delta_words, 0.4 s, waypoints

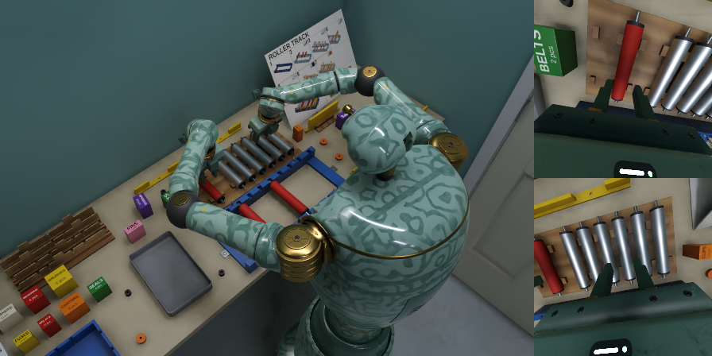R -5 1161 1093, -18 97 19, 74 0 67, 36. L -175 1197 941, 0 100 0, 74 0 67, 36. Base. Camera 2134, 1 79 62, 100 -1 0

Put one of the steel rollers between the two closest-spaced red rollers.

R right 0 L down 61 near 1 tipaway 0
